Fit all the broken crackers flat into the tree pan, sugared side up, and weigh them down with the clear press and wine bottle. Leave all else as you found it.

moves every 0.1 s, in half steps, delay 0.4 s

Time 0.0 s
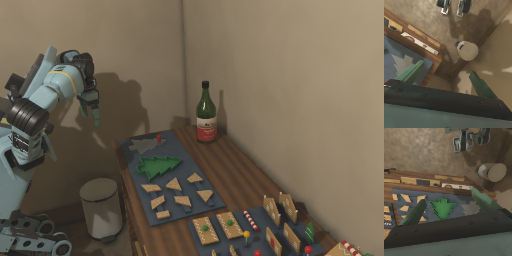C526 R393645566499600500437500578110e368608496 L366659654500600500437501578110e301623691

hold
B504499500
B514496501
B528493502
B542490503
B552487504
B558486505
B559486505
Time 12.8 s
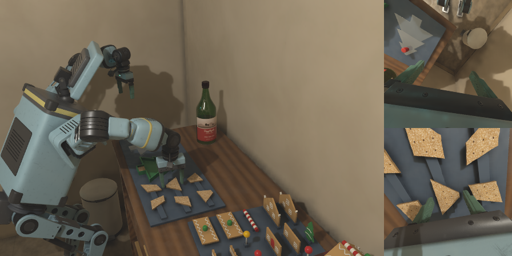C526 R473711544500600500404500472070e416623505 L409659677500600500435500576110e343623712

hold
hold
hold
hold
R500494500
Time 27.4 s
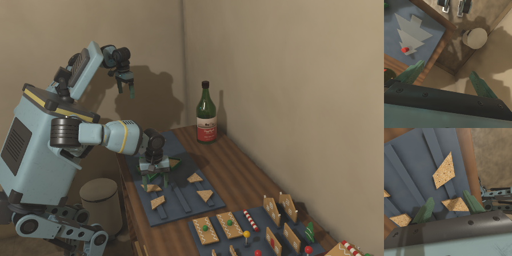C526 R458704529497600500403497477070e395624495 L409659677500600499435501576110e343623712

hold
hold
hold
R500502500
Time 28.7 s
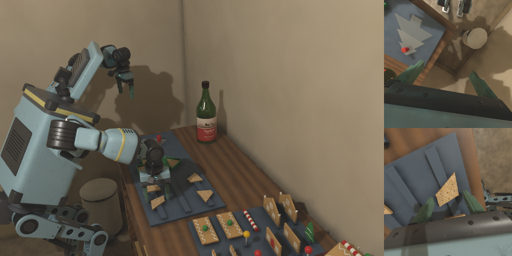C526 R460711519500600500402500479070e393625494 L409659677500600500435500576110e343623712

R500500500
hold
R500500500500500500497
hold
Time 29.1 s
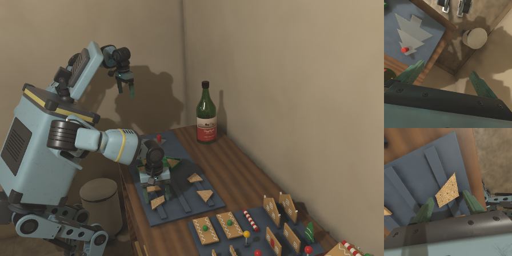C526 R460711519500600500402500479066e393625494 L409659677500600500435501576110e343623712

R500500500
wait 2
R500494500e496504496
R500484503
R499470513
R494460531499498504500
R487464569499494510500
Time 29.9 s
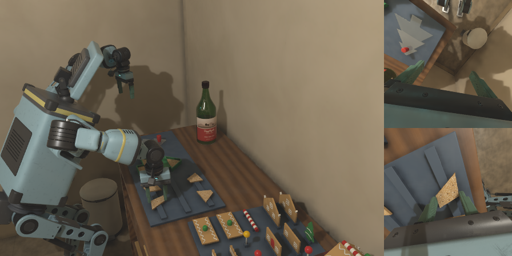C526 R460711519500600500402500479053e393625494 L409659677500600500435501576110e343623712

R483478607499492513500
R480492627497490514500e572498521
R477502633497490514500
R478510631497490514500
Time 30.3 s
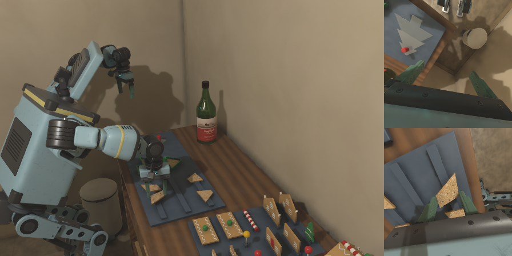C526 R459705522499600499402499478053e393624495 L409659677500600500435500576110e343623712

R478516626497492514500
R481516606497492511500
R486514576497494508500
R493508544
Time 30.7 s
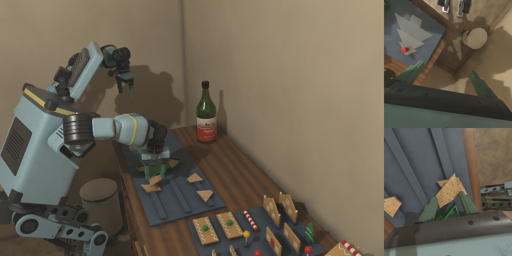C526 R455702547490599497405489472053e407623500 L409659677500600500435500576110e343623712

hold
hold
R500500500501500501500
R501500501501500501500
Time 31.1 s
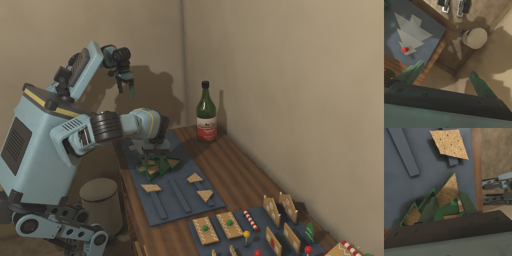C526 R450705569481598492408480467053e426626509 L409659677500600500435500576110e343623712

hold
hold
hold
R500502500
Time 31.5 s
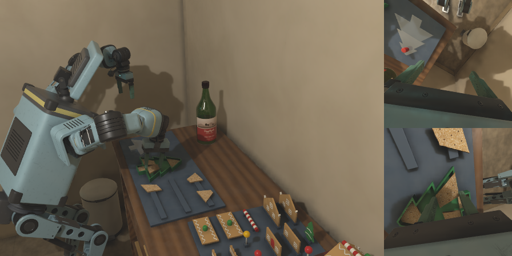C526 R450706571481598493408479467053e427626511 L409659677500600500435500576110e343623712

R500506500
R500512500501500501500
R500516500
R500518500
R500516500
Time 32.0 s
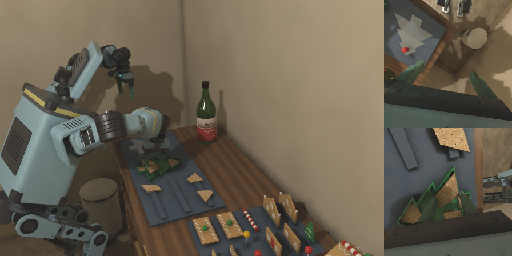C526 R450706571480598493408479466053e428627511 L409659677500600500435501576110e343623712

R500512500
R500506500500500500506
hold
hold
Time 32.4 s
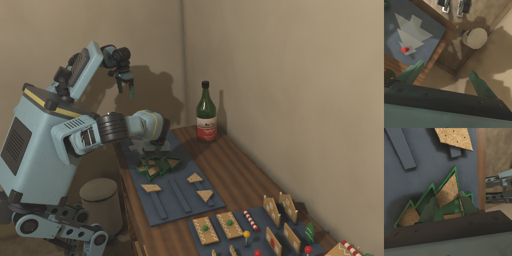C526 R450709571480598494408479466053e429628511 L409659677500600500435501576110e343623712

hold
hold
hold
R500492500
